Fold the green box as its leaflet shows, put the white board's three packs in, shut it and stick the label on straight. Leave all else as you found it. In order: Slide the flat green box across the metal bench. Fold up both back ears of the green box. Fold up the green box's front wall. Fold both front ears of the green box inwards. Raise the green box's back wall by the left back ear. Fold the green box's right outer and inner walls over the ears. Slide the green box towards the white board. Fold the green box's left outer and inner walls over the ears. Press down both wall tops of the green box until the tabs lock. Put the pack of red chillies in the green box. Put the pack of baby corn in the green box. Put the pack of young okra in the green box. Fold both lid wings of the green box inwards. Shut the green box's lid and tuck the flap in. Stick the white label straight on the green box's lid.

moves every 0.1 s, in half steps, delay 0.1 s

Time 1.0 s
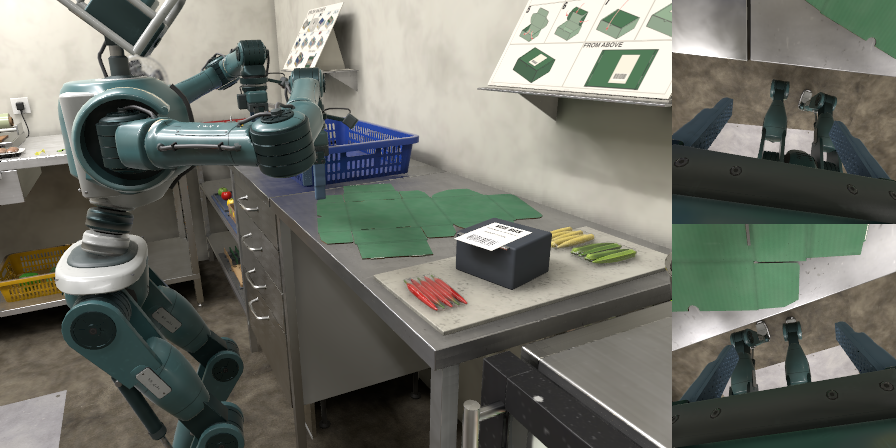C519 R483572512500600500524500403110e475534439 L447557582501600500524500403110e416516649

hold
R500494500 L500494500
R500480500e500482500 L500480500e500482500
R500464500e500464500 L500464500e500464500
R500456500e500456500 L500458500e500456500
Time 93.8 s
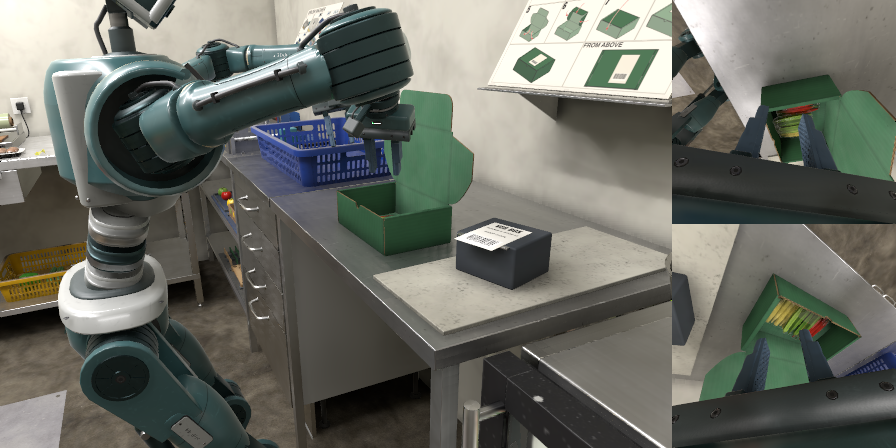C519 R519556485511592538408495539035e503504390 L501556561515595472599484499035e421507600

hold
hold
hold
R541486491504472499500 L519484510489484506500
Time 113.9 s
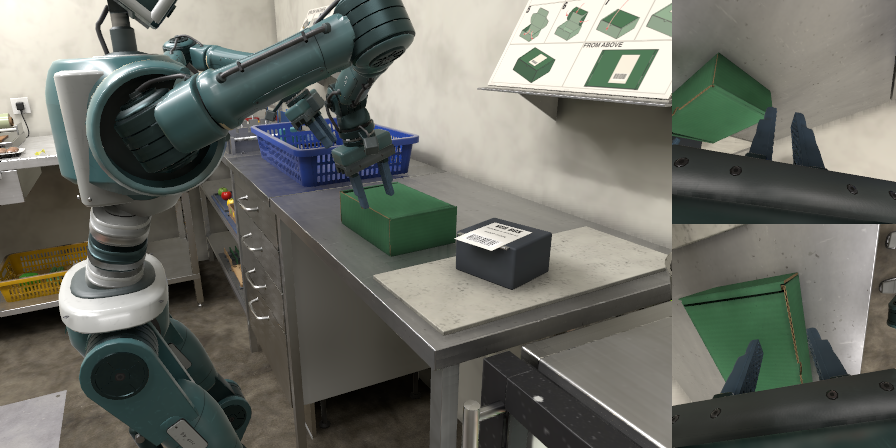C519 R518574495529594515414533461050e508495418 L494557566556583500537475590018e399503604

R544500389518488469500e462552339
R547500386518490468495
R548502385518490468500
R545500389518490468495
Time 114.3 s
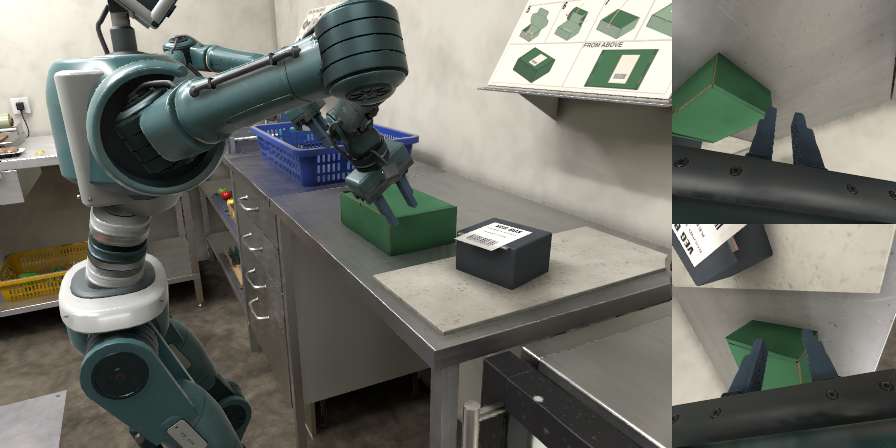C519 R528575471547583531428556460039e500504384 L494557566556583500537475590018e399503604

R545500389516490468500
R545502393517490470500
R551510421514492475500
R555518453510496481500
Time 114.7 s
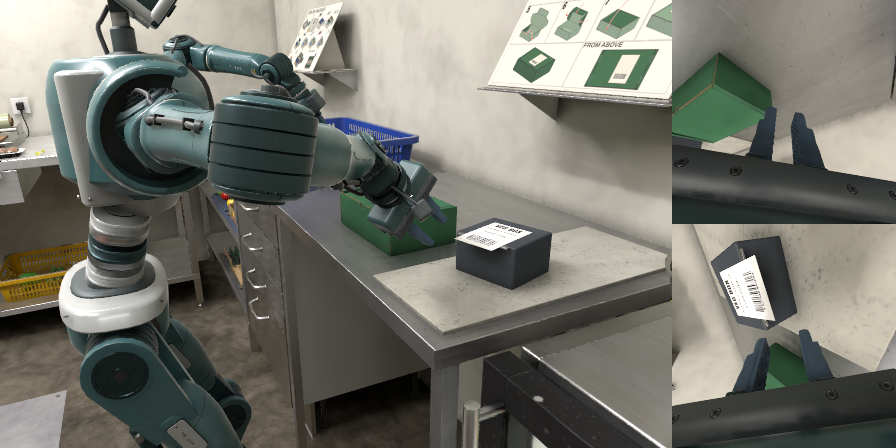C519 R537575448561565545446576463034e475523356 L494557566556583500537475590018e399503604

R539516483505498490500
R517508494500500496497
hold
hold
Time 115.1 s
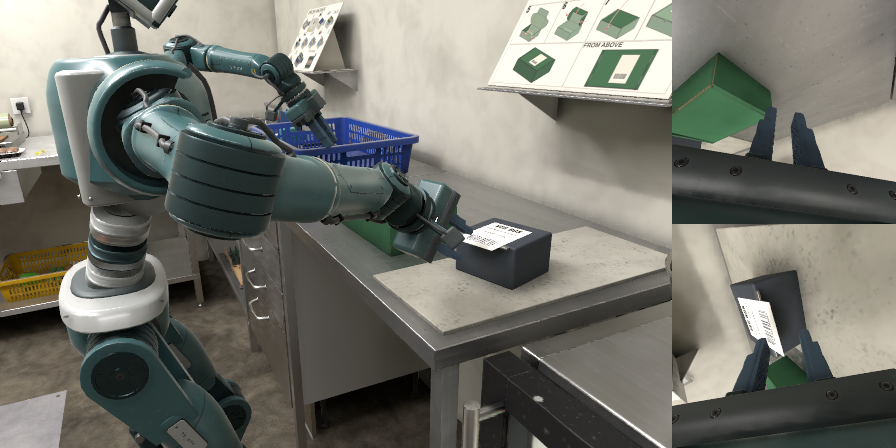C519 R545578442565557550455582465033e470526354 L494557566556583500537475590018e399503604

hold
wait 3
R501498502
hold
hold
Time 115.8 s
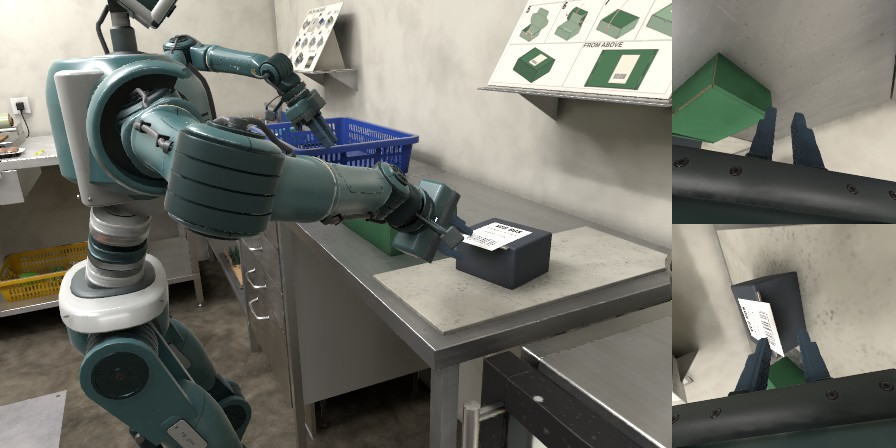C519 R545578442566557549455582465031e470526354 L494557566556583500537475590018e399503604

hold
R519506510
R536510521500502500500
R540508526e551486528
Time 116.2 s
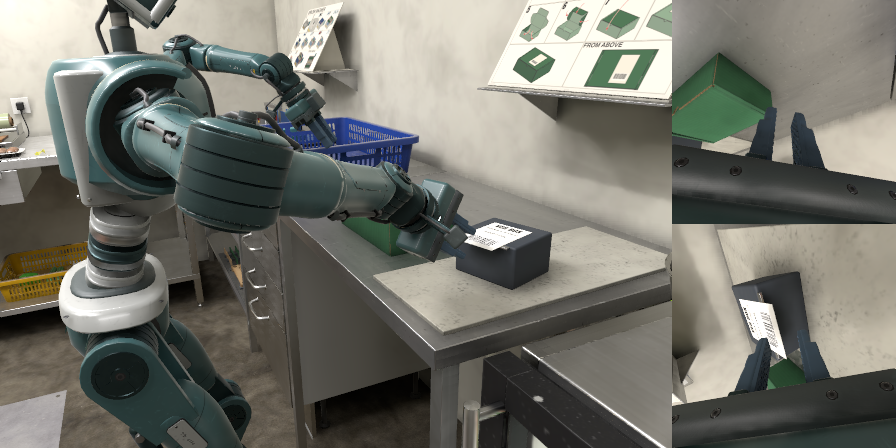C519 R548578443566557549455582465031e472525355 L494557566556583500537475590018e399503604

R533504524501500502481e538494522
R518500514e522502513
R509498507e508502505
hold
